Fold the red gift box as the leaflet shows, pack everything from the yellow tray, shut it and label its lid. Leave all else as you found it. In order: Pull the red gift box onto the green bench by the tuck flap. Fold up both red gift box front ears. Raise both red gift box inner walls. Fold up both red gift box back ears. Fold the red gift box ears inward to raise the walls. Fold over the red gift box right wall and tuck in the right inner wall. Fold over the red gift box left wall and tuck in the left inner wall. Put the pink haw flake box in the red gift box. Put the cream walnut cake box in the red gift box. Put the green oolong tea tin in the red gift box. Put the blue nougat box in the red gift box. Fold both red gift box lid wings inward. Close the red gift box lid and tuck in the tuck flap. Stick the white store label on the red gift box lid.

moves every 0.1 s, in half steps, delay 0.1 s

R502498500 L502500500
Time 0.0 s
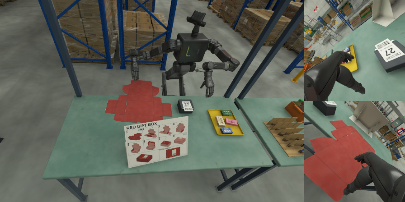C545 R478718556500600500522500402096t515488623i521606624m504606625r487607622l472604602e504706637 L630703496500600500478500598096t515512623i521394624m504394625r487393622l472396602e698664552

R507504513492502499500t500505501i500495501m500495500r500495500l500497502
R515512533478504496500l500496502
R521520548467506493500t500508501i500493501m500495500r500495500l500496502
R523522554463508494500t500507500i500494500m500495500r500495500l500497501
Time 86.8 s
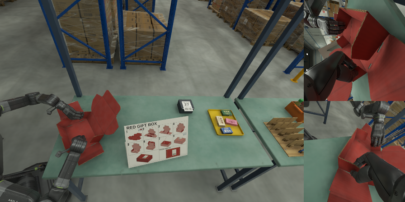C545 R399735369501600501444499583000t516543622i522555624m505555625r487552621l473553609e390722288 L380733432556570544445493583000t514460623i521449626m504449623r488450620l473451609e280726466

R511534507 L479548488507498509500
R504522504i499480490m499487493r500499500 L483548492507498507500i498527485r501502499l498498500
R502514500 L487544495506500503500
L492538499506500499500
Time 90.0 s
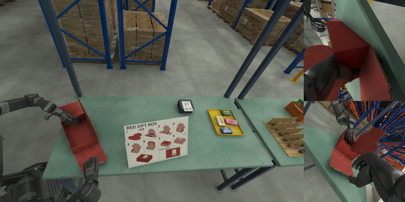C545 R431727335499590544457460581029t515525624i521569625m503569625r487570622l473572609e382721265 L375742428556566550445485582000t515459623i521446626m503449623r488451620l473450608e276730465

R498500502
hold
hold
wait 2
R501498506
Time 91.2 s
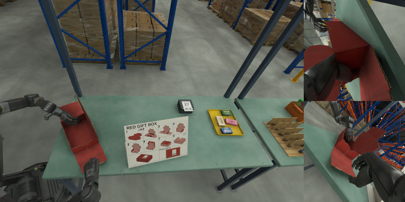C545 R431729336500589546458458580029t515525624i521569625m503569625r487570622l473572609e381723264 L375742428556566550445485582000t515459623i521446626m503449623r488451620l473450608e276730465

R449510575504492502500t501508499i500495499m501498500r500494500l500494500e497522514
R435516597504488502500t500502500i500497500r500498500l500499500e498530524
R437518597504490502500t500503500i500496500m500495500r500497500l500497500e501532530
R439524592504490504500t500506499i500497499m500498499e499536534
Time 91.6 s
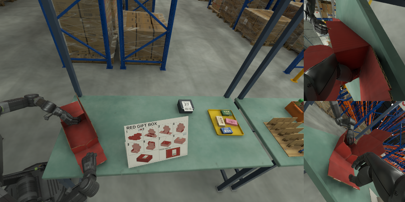C545 R422731348497588548455456577023t516529624i521566625m504568625r487566622l473568610e380726267 L375742428556566550445485582000t515459623i521446626m503449623r488451620l473450608e276730465

R440526588504490504500t502521494i500489497m500494498
R451518571t500499500i500501500m500500501
R463510554t500505499i500496500m500497500
R473504537t499489503i500505502m500500501
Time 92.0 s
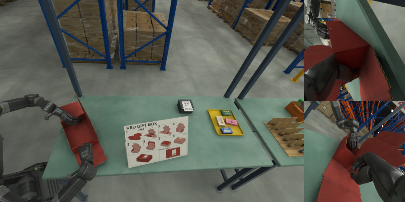C545 R410736365492586549451453573005t516541621i521559624m504563624r487564622l473566610e380733274 L375742428556566550445485582000t515459623i521446626m503449623r488451620l473450608e276730465

R480502526t500501500i500499500m500501500
R488498517t499493502i500503501m500504502
R493492513m500508503
R499462506m500507503
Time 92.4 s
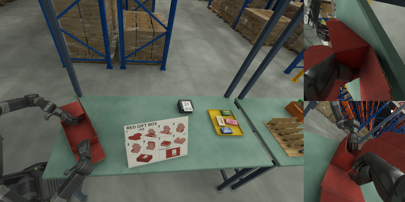C545 R407736370492586550451453573011t516534623i521561625m504559623r487563622l473566610e380735276 L375742428556566550445485582000t515459623i521446626m503449623r488451620l473450608e276730465

R502432498500500498500t500496500i500503500m499509502r500502500l500502500
R510408483499504492500t500494500i500506500m500509501r500505500l500505500
R519402468497508488500t500498500i500503500m500501500r500502500l500502500
R537420444496512484500t500494500i500506500m500503499r500506500l500506500
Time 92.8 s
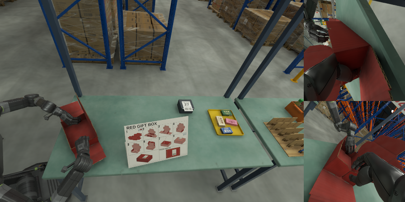C545 R407724370494586550451454574024t515528624i521565625m504569626r487566622l473568610e384730277 L375742428556566550445485582000t515459623i521446626m503449623r488451620l473450608e276730465

R551452423496514482500t500497500i500503500m500500499r500503500l500503500e497456450
R560490412496512482500t500492500i500508500m500506499r500508500l500508500e484470439
R563512407496510482500t500498500i500502500m500501500r500502500l500502500
R565524407496510484500t500494500i500506500m500506500r500506500l500506500
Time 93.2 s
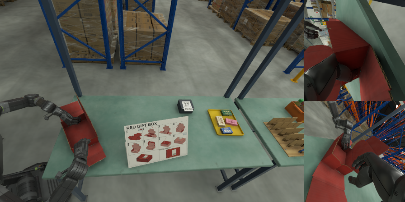C545 R417713355509587548452462579034t515523624i521571626m504571625r487572622l473574610e384721269 L375742428556566550445485582000t515459623i521446626m503449623r488451620l473450608e276730465

R563526409496510484500t500498500i500502500m500502500r500502500l500502500
R560534414496510484500t500493500i500507500m500507500r500507500l500507500
R551544425496512482500t500489500i500511500m500511500r500511500l500510499
R521568468496514480500t500486500i500514500m500514500r500514500l500510499
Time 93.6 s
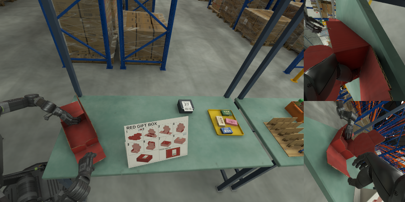C545 R431719336522586545454468583044t515518624i521577626m504576625r487577622l473579610e379719259 L375742428556566550445485582000t515459623i521446626m503449623r488451620l473450608e276730465

R491582509496512480500e456524462
R482560522497508488500
R491522511
Rl500501500
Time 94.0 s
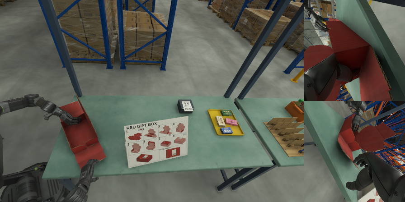C545 R433733333535584541457475587071t514504624i521590626m504590625r487590622l473589609e371723252 L375742428556566550445485582000t515459623i521446627m503449623r488451620l473450608e276730465

R500500502
Rl500502500
R500504504503496508500t501507500i500495500m500494500r500495500l500492500
R505508506510490519500t501512500i500490500m500489500r500489500l500487501
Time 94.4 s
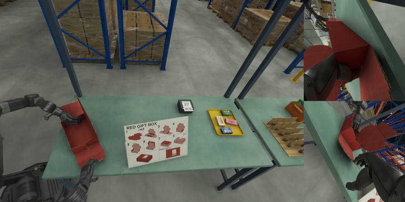C545 R433733333535584541458475587071t514504624i521590626m504590625r487591622l472591609e371723252 L375742428556566550445485582000t515459623i521446626m503449623r488451620l473450608e276730465

R507514505515486529500t500512500i500489500m500488500r500488500l500488500
R509516505515484533500t500511500i500489500m500488500r500488500l500490500
R507516505515484533500t500510500i500488500m500489500r500489500l500496500
R507516505517484532500t500502500i500497500m500499500r500495500l500498500
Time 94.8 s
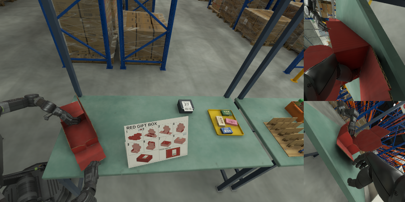C545 R434736334514584552456458579043t515518624i521577626m504575625r487576622l473575609e375727259 L375742428556566550445485582000t515459623i521446626m503449623r488451620l473450608e276730465

R507518505517486532500t501516497i500491498m500496499r500496500l500498500
R507518505515486533500t500501500i500497500m500497500
R499514514512488525500t500503500i500496500m500498500l500498500
R485510530505492514500t501514496i500490498m500495499
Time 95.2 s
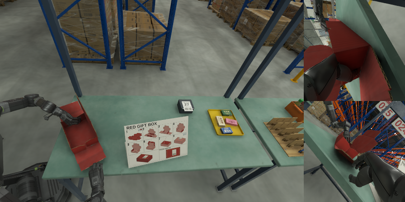C545 R434740336489578562460439569028t515527624i521569625m504570625r487570622l473573609e380729269 L375742428556566550445485582000t515459623i521446626m503449623r488451620l473450608e276730465

R474488539496500498500t501515496i500491498m500496499
R471450535486506485500t500504499i500499500m500499500r500501500l500501500
R469424535482508476500t499485503i500511502m500509502r500504500l500504500e494474462
R466418540481508474500t499479504i500515502m500513502r500507500l500507500e501466468
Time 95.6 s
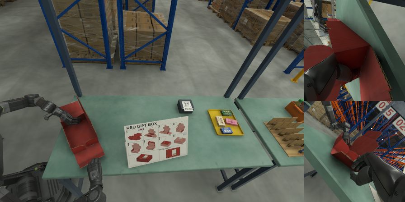C545 R430734342492580559459443571013t516536621i521563624m504565624r487571622l473573609e380731270 L375742428556566550445485582000t515459623i521446626m503449623r488451620l473450608e276730465

R462432544484506475500t499488502i500509501m500507501r500502500l500502500e504472480
R464448546490504479500t500490501i500511500m500509501r500505500l500505500e505482491
R466462546492504483500t500492500i500512499m501510500r500506500l500506500
R468466545494502484500i500512499m501510500
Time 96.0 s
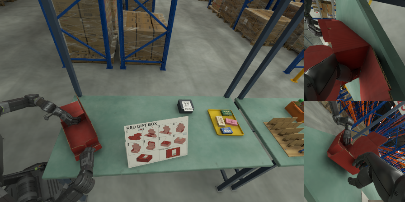C545 R423722350508586551454458578045t515518625i521577626m503578626r487577622l472579610e381725266 L375742428556566550445485582000t515459623i521446626m503449623r488451620l473450608e276731465

R459470556492502483500t500498500i500506500m501504500r500502500l500501500
R445476576492502477500t500494500i500507500m501506500r500505500l500505500
R434492589489500471500t500494500i501510500r500506500l500506500
R436510587489500469500t500490500i501512499m500506500r500509500l501505499
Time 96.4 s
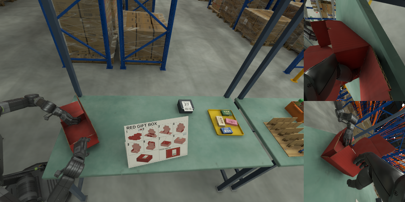C545 R414717362521586546450470581061t515511625i520586625m505587625r487583622l472586610e383723268 L375742428556566550445485582000t515459623i521446626m503449623r488451620l473450608e276731465

R443530578489500475500i501510499m499502500l500505499
R452550567493498487500t500496500
R469556549493494493500t500502500i501502500m500497500r500499500l499502499
R487556529489490491500i501498501m500497500
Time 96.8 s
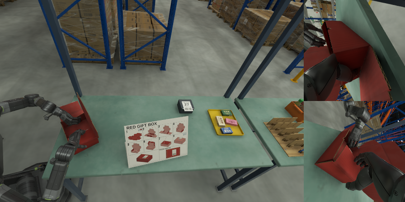C545 R404723377533585540446482582075t515504625i521596624m504591625r487590622l473590609e386725276 L375742428556566550445485582000t515459623i521446626m503449623r488451620l473450608e276731465

R498544516489492489500t500505500i500492501m500495500r500496500l500498500
R503532508491496491500i500492501r500496500
R503522506493500495500t500504500m500495500r500496500l499500499
R503518506495500494500t500504500i500494500m500496500r500496500l499501499
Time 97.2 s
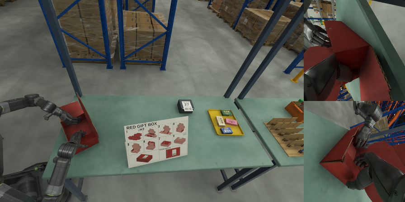C545 R403731380537585537441491580064t515508625i521589625m504586625r487586622l474584611e386728279 L375742428556566550445485582000t515459623i521446626m503449623r488451620l473450608e276731465

R504518504495500494500t500504500i501500500m500495500r500495500l499502499
R506520501495500494500t500504500i500501500m500496500r500495500l499504498
R508518499495502494500t500504500m500495500r500495500l499508498
R506516499495500494500t500504500m500499500r500496500
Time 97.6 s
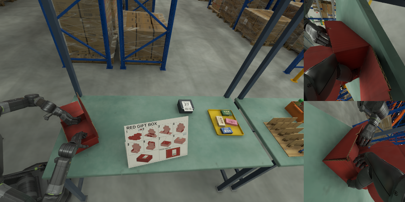C545 R404735380540585534441495581057t515513625i521589625m504580626r487580622l474583611e385729280 L375742428556566550445485582000t515459623i521446626m503449623r488451620l473450608e276731465

R508514497495500494500t500504500r500495500
R508512497497500494500t500504500
R508512497t500504500r500494499
R508510499t500504500
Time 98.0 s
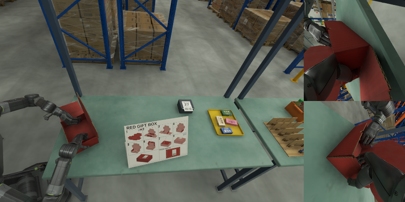C545 R405738379543584532441499581052t515518625i521589625m504581626r487575622l473590609e385729279 L375742428557566550445485582000t515459623i521446626m503449623r488451620l473450608e276731465

R508510499500500498500t500503500m500499500r500495500
R508508497t500503500m500499500
R510508497500502498500t500504500r500501500
R510506497500502498500
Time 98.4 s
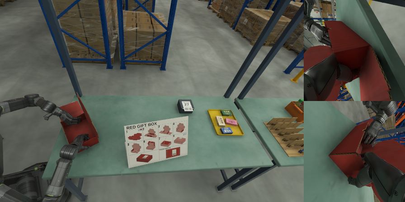C545 R406739379544583533441500581049t515521625i521589625m504581626r487571622l473590609e384729278 L375742428557566550445485582000t515459623i521446626m503449623r488451620l473450608e276731465

R510504497t500508500
R508502495t500502499i500497500m500498499r500506500
R508500495t500504498i500496500m500497499
R508498495t500503498i500494500m500495499r500502500
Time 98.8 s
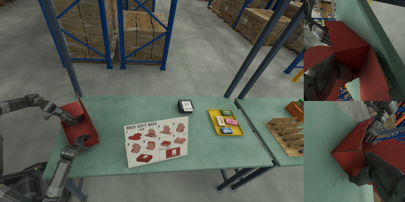C545 R408740378545583533441500581043t515527624i521588625m504582625r487576622l472590609e384730277 L375742428557566550445485582000t515459623i521446626m503449623r488451620l473450608e276731465

Rt500504499m500494500r500499500
R504496498t500504500i500494500
Rt500503500
Rt500503499i500495500m500495499r500499500
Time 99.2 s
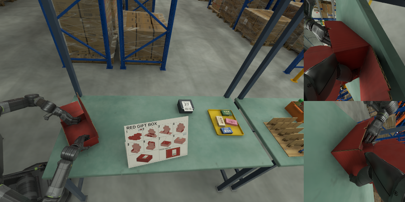C545 R408740378545583533441500581036t516532623i521585625m504581626r487577622l472590609e384729277 L375742428557566550445485582000t515459623i521446626m503449623r488451620l473450608e276731465

Rt500504499i500494500m500494499r500498500
Rt500505499i500493500
Rt500505499i500493500m500494499
Rt501505499i500492500m500493499r500499500
Rt501506498i500491500m500493499r500499500
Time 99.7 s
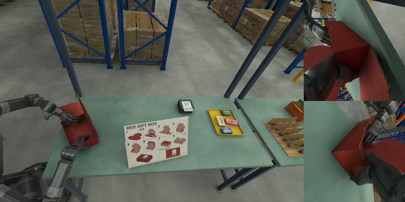C545 R408740378545583533441500581032t516535622i521584625m504579626r487575622l473590609e384729277 L375742428557566550445485582000t515459623i521446626m503449623r488451620l473450608e276731465

Rt501508497i500491499m500492498r500498500
Rt501509497i499491499
Rt501510497i499490499
Rt501511497m500492499
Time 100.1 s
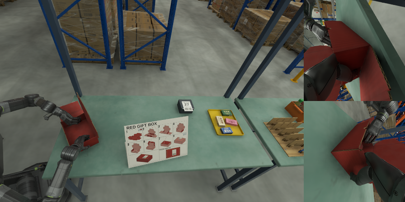C545 R408740378545583533441500581029t516536622i521582625m504578625r487574622l473590609e384729277 L375742428557566550445485582000t515459623i521446626m503449623r488451620l473450608e276731465

Rt501512496i500490499r500499500l500499500
Rt501513495i500489498m501491498r500497499
Rt501514495i500488499m501490498r500496499
Rt502515494i500488499l500498500
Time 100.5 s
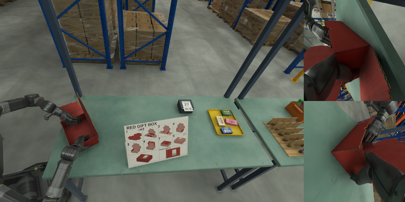C545 R408740377545583533441500581027t516537622i521581625m504577626r487573622l473589609e384729277 L375742428557566550445485582000t515459623i521446626m503449623r488451620l473450608e276731465

R502496500t502516494i500488499m500490498
Rt502518493i500487499l500498501
Rt502518492i499487498m500490497l500498500
R502496500502500500500t502519491i499486497m500489497r500497500l500499500
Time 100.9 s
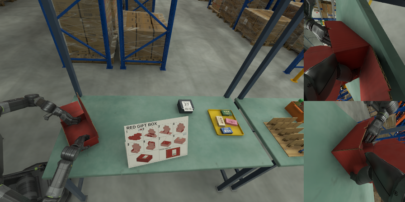C545 R409740377545583532441500581024t516538622i521579626m504576626r487571621l473587609e384729277 L375742428557566550445485582000t515459623i521446626m503449623r488451620l473450608e276731465

Rt502520491i499486497
R500496502500500502500t502521491i500486498m500489497r501496500l500499500
R500492502496500504500
R500492502496502504500t503523489i499485497m500488497r500496499
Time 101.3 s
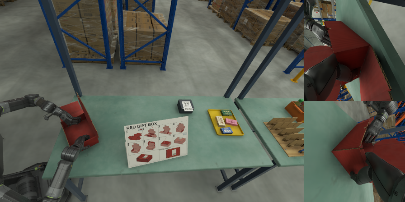C545 R409740377545583533441500581021t516539621i521577625m504574625r487571622l473586609e384729277 L375742428557566550445485582000t515459623i521446626m503449623r488451620l473450608e276731465

Rt503524488i499484497r500495499l500499500
Rt503525488m500488497
Rt503526487i500485497r500495499
Rt504528486i500484496m500488496r500495499l500499500
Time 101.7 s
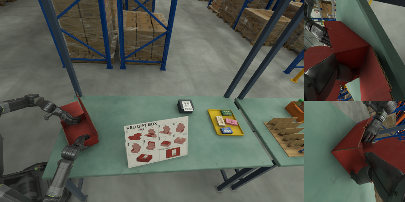C545 R409739377543585531441500581019t516540622i521575625m504573625r488570622l473584610e385729278 L375742428557566550445485582000t515459623i521446627m503449623r488451620l473450608e276731465

hold
Rt504529484i499483496m501487496r500494499
Rt504530484i499483496m501486496l500499500
Rt505531483i499482496
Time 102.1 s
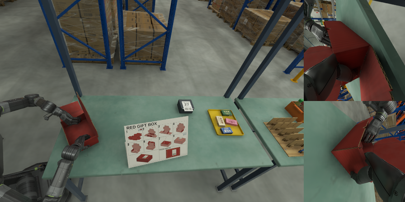C545 R409739377543585531441500581017t516541622i521574625m504572625r487569622l473583610e385729278 L375742428557566550445485582000t515459623i521446627m503449623r488451620l473450608e276731465

hold
hold
R498498504498500504500t503521490i500489498m500492497r500497499
R500498504495500509500t501505498i500498499m500498499r500499500
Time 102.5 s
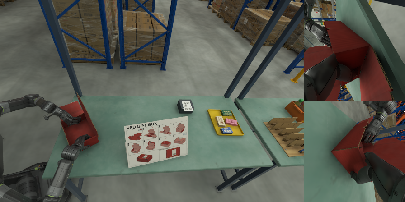C545 R409739377543585531441500581016t516541622i521572625m504571626r487569622l473582610e385729278 L375742428557566550445485582000t515459623i521446627m503449623r488452620l473450608e276731465

R500504504493500511500t500499500i500501500m500501500r500501500l500501500
R501510506491500513500t500499500i500501500m500501500r500502500l500502500
R500508504493500511500t499499500i500501500m500502500r500502500l500503500
R500506502i500502500m500502500r500503500
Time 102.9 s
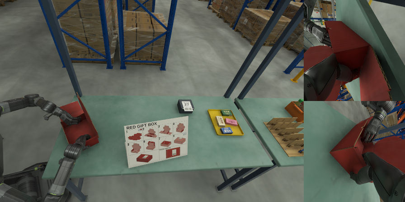C545 R409740377537589528441500581021t516538623i521575625m504573626r487570622l472583610e386728281 L375742428557566550445485582000t515459623i521446626m503449623r488451620l473450608e276731465

Rt499491501i500506500m500505500r500505500l500505500
Rt500497501i500498500m500497499r500498500l500498500
Rt501511497i500489499m500492498l500491500
Rt503526490i499482497m500488497l500484500
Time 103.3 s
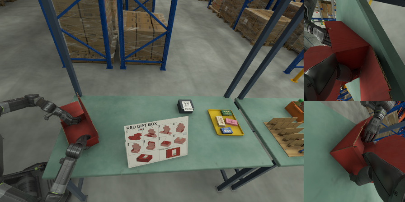C545 R409741378535590526441499581031t515532623i521579625m504577626r487574622l472588610e386728282 L375742428557566550445485582000t515459623i521446626m503449623r488451620l473450608e276731465

Rt504532484i499479495m500488497l500489498
Rt503523490i499486497m500492498
Rt503522490i500486497m500492498r500498500l500498499
Rt504524488i500484496m500491497
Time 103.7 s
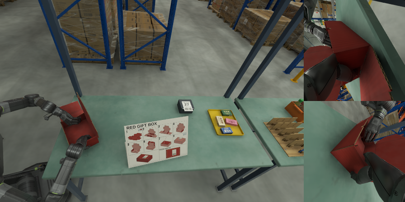C545 R409741377535590526441500581015t515541621i521571625m504570625r487570622l473572609e386728281 L375742428557566550445485582000t515459623i521446627m503449623r488451620l473450608e276731465

Rt505528484i499482494m500489496l500499500
Rt505530483i499481494r501494498
Rt505531483i499480494m500488496r501493498l500498500
Rt505530483
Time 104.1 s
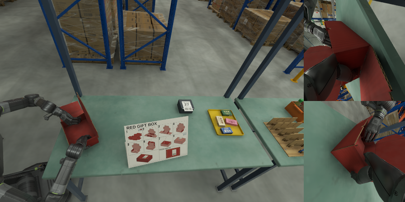C545 R409741377535590526441500581013t515542621i521570625m504569625r487568622l473570609e386728281 L375742428557566550445485582000t515459623i521446627m503449623r488451620l473450608e276731465

hold
hold
R496496502512502495500t505524488i499485496m501492497r500496499
R494496501521502488500t504520491i499488497m501493498r500497499
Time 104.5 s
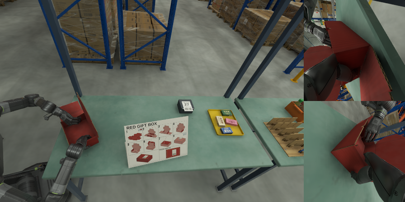C545 R409742377535590526441500581012t515542621i521569625m504568625r488567621l472569609e386728281 L375742428557566550445485582000t515459623i521446627m503449623r488451620l473450608e276731465

R494496501527502485500t503516493i500490497m500494498
R496498500529502485500t503514494i500492498m500495498r500497499
R496506500525502489500t502514495i500494499m500496499r500498500
R496518498521500492500t500513495i499496499m500498499r500499500
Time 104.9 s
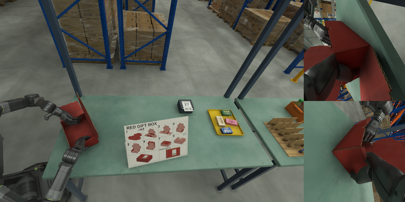C545 R409741377543582539442492581013t517539623i521568624m504568625r488567621l472569609e382731274 L375742428557566550445485582000t515459623i521446627m503449623r488451620l473450608e276731465

R498526498515500492500i499498499
R498532498509498491500t499514494i500497499r500498499
R498534498
Rt499514495
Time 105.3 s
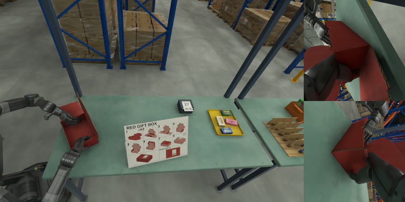C545 R409740378545578544444486582015t518537623i521567624m504567624r488567621l472569609e379733271 L375742429557566550445485582000t515459623i521446626m503449623r488451620l473450608e276731465

Rt499513495
Rr500499500
Rt499514495m500497500
R498526498503494492500t501524490i499491498m500494499r500497499l500499500
R498514500493492493500t503536480i499484495m500491497r500495499
